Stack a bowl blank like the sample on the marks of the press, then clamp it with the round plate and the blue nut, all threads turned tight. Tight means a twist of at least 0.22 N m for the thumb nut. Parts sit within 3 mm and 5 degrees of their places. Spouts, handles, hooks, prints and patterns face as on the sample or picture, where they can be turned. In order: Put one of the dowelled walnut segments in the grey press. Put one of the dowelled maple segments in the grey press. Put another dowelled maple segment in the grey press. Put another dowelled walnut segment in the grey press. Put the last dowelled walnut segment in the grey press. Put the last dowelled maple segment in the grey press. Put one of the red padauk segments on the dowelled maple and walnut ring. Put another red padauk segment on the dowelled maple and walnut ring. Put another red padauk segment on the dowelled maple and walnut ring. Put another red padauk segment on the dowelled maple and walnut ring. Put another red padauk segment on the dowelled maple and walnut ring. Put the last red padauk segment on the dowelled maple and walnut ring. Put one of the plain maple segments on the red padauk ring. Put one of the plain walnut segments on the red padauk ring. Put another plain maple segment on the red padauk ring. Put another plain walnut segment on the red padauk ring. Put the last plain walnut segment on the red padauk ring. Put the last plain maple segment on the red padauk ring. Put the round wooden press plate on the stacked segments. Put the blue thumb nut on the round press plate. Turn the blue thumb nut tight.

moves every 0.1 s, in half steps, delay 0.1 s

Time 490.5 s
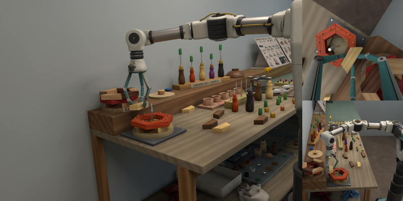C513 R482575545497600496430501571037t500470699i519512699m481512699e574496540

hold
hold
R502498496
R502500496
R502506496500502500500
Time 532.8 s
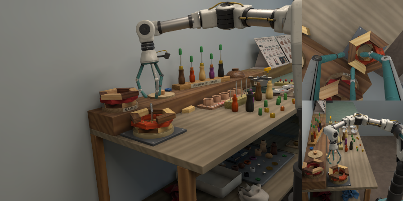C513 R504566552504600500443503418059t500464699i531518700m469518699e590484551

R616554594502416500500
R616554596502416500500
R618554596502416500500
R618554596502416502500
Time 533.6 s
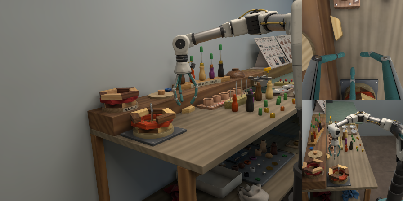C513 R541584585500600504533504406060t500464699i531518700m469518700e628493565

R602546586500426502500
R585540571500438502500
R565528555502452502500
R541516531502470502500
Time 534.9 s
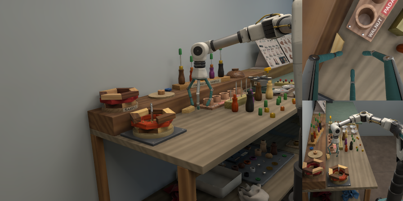C513 R559592600496600504570505428087t500450699i543525700m457525700e643497566

Rt500484500i515509500m485508500
Rt500484500i515508499m485509499
Rt500483500i514508499m485509499
Rt500483500i514508500m485509500
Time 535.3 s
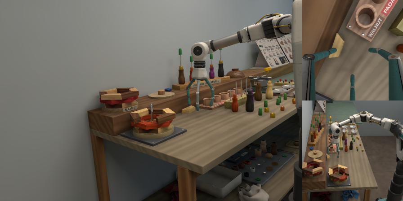C513 R559592600496600504570505428138t500424700i565537699m434538699e643497566

Rt500487500i512507500m488507500
hold
hold
R500498498t500499500
R500504500
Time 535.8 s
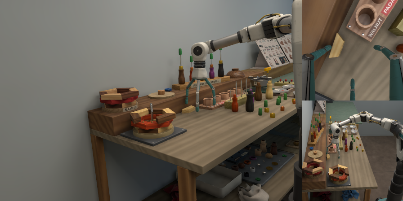C513 R559592600496600504570505428159t500414700i574543700m425543700e643497566

R498512500
R498518500
R498522498
R498522498
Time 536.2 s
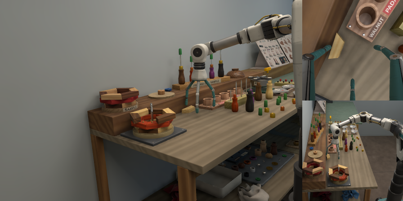C513 R558595600496600504570505428160t500413700i574543700m425543700e642498566

R500522498
R500522498
R502520496
R516516486
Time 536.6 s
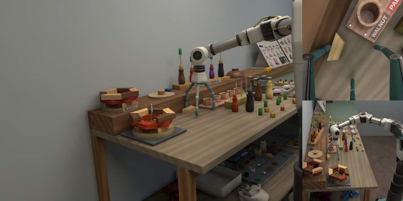C513 R558599600496600504570506428160t500413700i574543700m425543700e641500566

R524504478
R524482480
R512462488
R502450496
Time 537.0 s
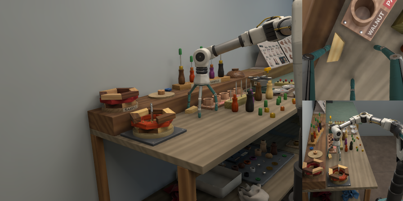C513 R561598598496600504570506428160t500413700i574543700m425543700e645499566

R498450498
R500462498
hold
hold
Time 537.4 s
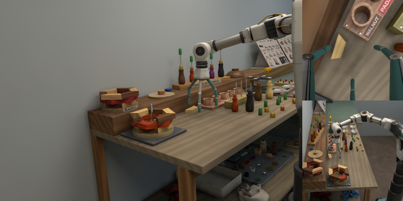C513 R561592598496600504570505428160t500413700i574543700m425543700e646497566

hold
hold
R498490498498482500500t500505500i495497500m505497500
R494484502498460500500t500511500i490495500m510495500
R492478506496436500500t500512500i490494500m510494500e490494500
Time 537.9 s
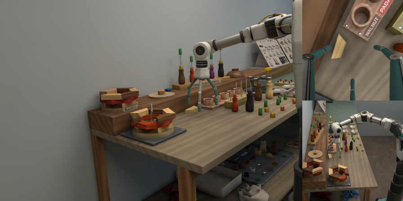C513 R561591598496600503575505434147t500419700i569540700m431540700e645497566

R490474508496420500500t500511500i490494500m510494500
R488468510494410500500t500512500i490494500m510494500
R486466510494404498500t500512500i490494500m510494500
R486466510494402498500t500512500i490494500m510494500
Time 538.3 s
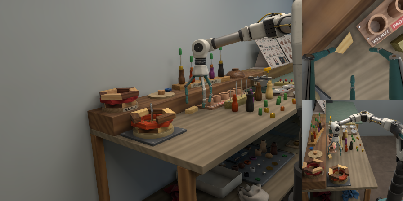C513 R559587600496600498597503475115t500436700i556532699m444532700e642496566

R484468510496402498500t500512500i489494500m510494500
R484466510496402498500t500512500i489494500m510494500
R486466510496402496500t500512500i489494500m510494500
R484466508498402496500t500512500i490494500m511494500
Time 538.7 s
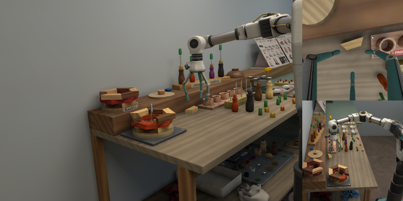C513 R557582602500600494595502530084t500452700i542524699m457524700e636496566

R484468508498402496500t500512500i490494500m511494500
R484466506498402496500t500503500i496498500m504498500
R484466508500402494500t500507499i490495499m509495499e452488495
R486468506500404494500t500502500i498499500m503498500e456486495
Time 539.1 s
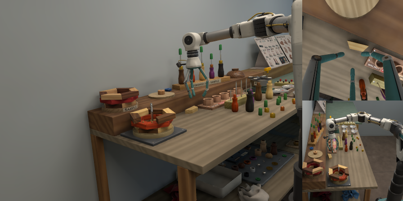C513 R554577604506600494566501575062t500462699i532519699m467519699e629495566

R486472506502404494500t500505499i496497499m505497499e460482495
R486480506502402494500t500499500i502501500m499501500
R486490506502402494500
R486504504502402494500i502501501m498501501
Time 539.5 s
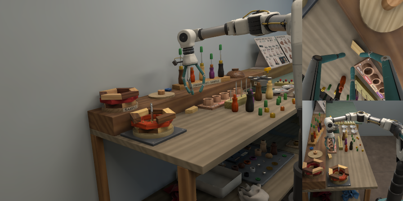C513 R552574606511599500517499599057t500465699i530517699m470518699e624492565

R488514504502402496500
R488528504504404496500
R490542504504404498500
R490560504504408498500
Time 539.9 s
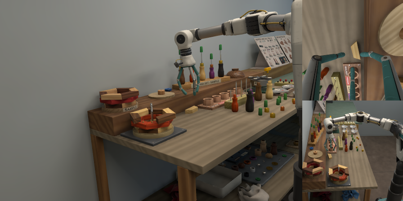C513 R550578607511599507463497593059t500464699i531518700m469518700e623493565

R490572504504414498500
R494570502504426498500
R496558500504440498500
R498536500504462500500
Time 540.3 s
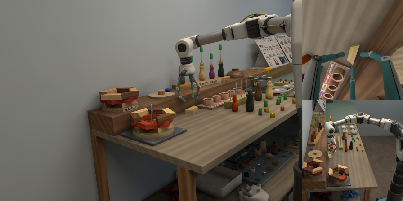C513 R549588609508599513430497571059t500464699i531518700m469518700e624498565

R498516498
hold
R500498496500498500500
hold
